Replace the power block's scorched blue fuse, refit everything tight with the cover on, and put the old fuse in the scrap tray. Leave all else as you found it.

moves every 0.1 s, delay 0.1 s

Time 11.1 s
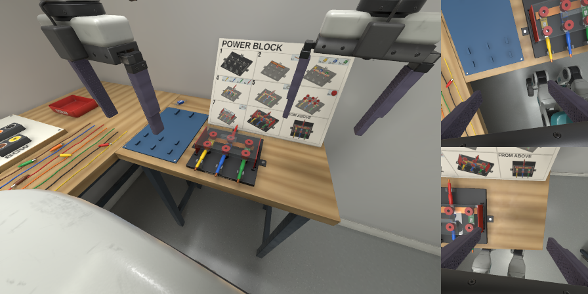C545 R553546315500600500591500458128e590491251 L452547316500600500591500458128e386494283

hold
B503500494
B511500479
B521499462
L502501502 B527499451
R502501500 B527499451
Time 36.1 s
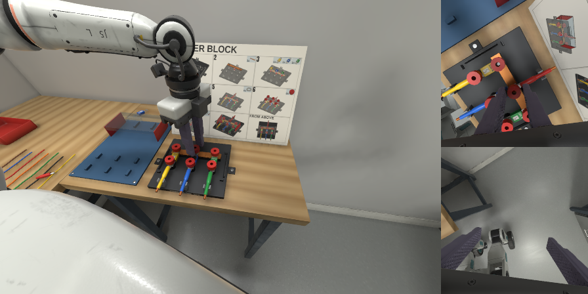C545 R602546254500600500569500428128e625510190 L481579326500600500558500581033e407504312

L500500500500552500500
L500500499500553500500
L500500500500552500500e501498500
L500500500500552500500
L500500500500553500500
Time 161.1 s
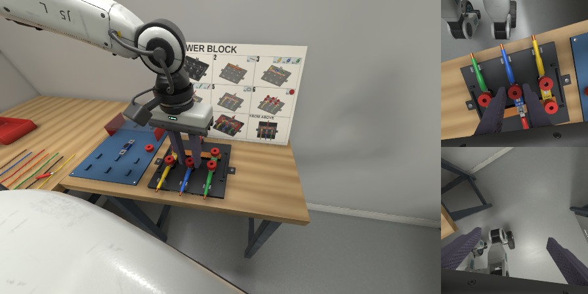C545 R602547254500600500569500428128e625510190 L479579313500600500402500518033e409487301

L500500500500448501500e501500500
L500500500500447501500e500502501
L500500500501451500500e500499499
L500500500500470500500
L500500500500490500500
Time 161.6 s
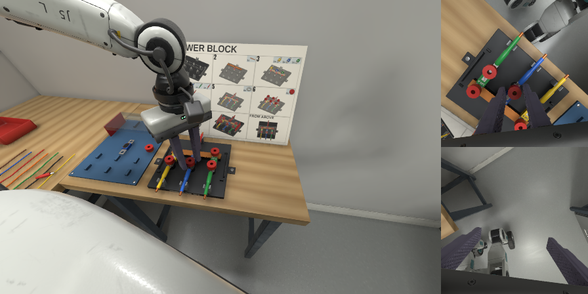C545 R602546254500600500569500428128e625510189 L479579313500600500427500431033e409487301

hold
L500500500500500500467
hold
hold
hold
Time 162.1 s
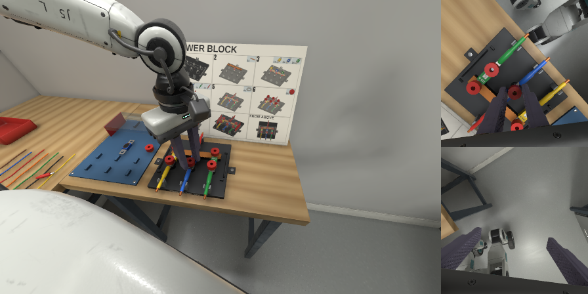C545 R602546254500600500569500428128e625510190 L479579313500600500430500428025e410486300

L500500500500504500500
L500500500500523500500
L500500500500542500500
L500500500500551500500e494515509
L500500500500552500500
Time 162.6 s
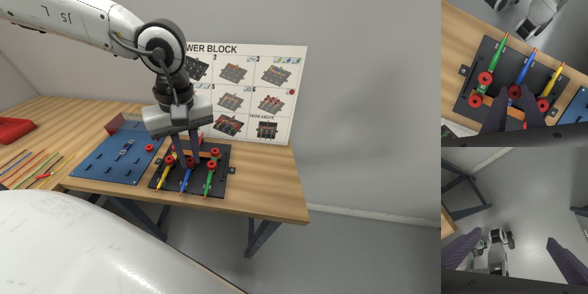C545 R602546254500600500569500428128e625510189 L479579313500600500406500465024e408488302

L500500501500552500500
L500500501500553500500e496513508
L500500501500553500500
L501500500500552500500
L501500500500552500500e498511506
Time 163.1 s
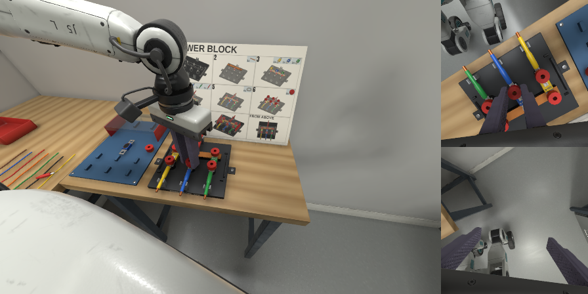C545 R602546254500600500569500428128e625510189 L479579313500600500420500560024e406496306

L501500500499552500500
L501500500499553500500
L501500500500553500500
L501500500500552499500e498512505
L501500500499552500500
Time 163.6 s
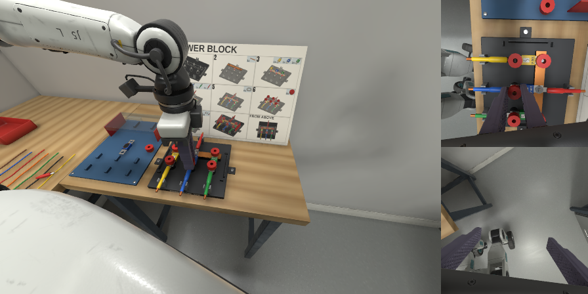C545 R602547254500600500569500428128e625510189 L479579313500600500508500600024e405500308

L501500500499553500500
L501500500499553499500
L501500499499552500500
L501500499499552500500
L501500499499553500500
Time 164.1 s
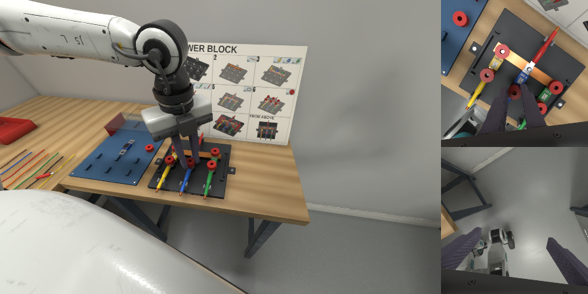C545 R602547254500600500569500428128e625510189 L479579313500600501589500546024e404504310

L501501499499553500500
L500501499499552500500e501496498
L500501499499552500500
L500501499500553500500
L500501499500553500500e501499500
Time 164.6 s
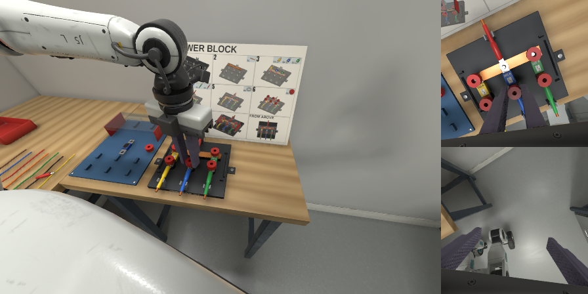C545 R602546254500600500569500428128e625510190 L479579314500600500587500450024e404504310

L500501499500552500500
L500501499500549500510
L500501500500530500509
L500500500500510500500
hold
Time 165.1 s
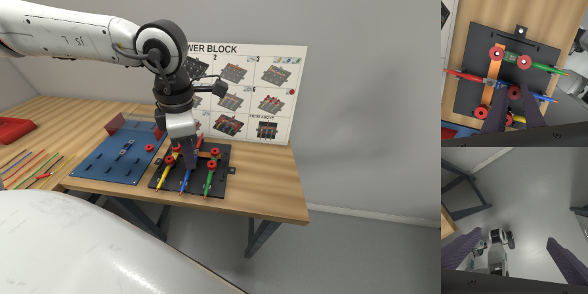C545 R602546254500600500569500428128e625510190 L479579313500600500527500404024e404505310

hold
hold
L500500500
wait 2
L500500500500478500500
L500500500500456500500
L500500500500448501500e501493498
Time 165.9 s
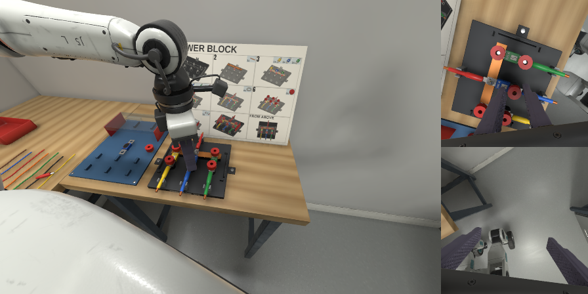C545 R602546254500600500569500428128e625510189 L479579313500600500540500408033e404505310

L500500500500447500500
L500500500500447500500
L500500500500448500500e501492496
L500500500500448500500
L500500500500448500500
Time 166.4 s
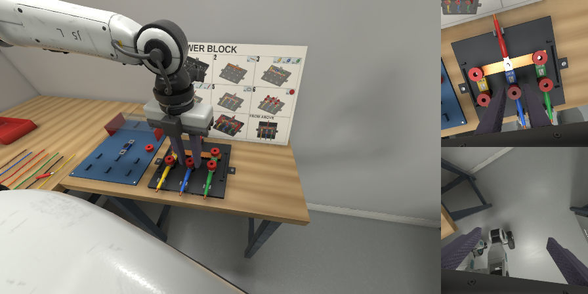C545 R602547254500600500569500428128e625510190 L479579313500600500599500484033e405500308

L500500500500448500500e502492496
L500500500500447500500
L500500500500447500500
L500499500500448500500e501490494
L500500500500448500500
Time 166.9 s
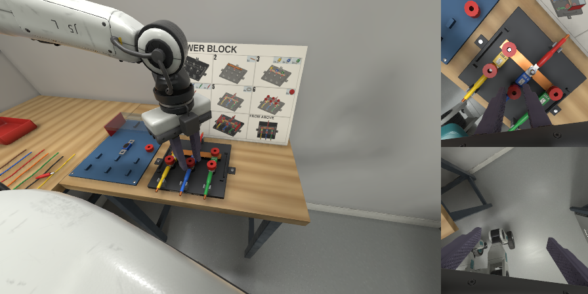C545 R602546254500600500569500428128e625510189 L479579313500600500566500575033e406494305

L500500500500448500500
L500500500501448500500e504488493
L500500500501447500500
L500500500500447500500e505490493
L500500500500448500500e502497497
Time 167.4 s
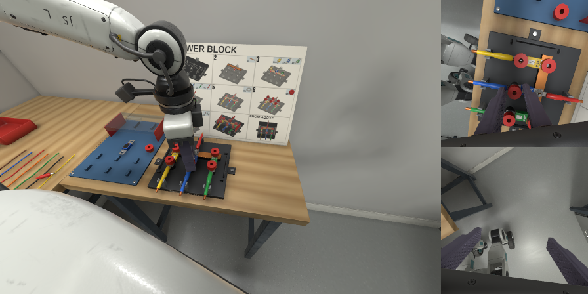C545 R602547254500600500569500428128e625510189 L479580313500600500472500596033e409488302

L500500500500448500500e499501501
L500500500500448500500e500500500
L500500500500448500500e499501501
L500500500500448500500e501498499
L500500500500447500500e501499500
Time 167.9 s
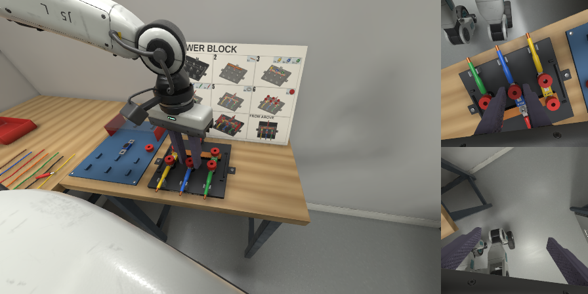C545 R602547254500600500569500428128e625510190 L479579313500600500404500528033e409487301

L500500500500447501500e501500500
L500500500500448500500e500501500
L500500500500452500500e499500500
L500500500500470500500
L500500500500489501500
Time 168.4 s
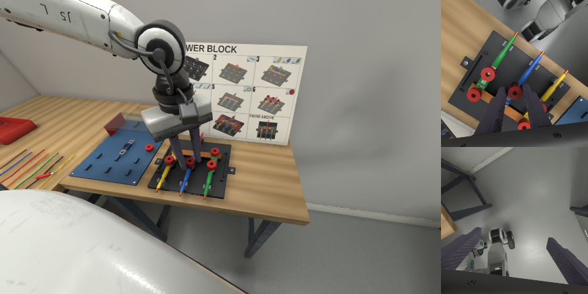C545 R602547254500600500569500428128e625510189 L479579313500600500424500435033e409487301

L500500500e500502501
L500500500500501500467e498504502
hold
hold
hold
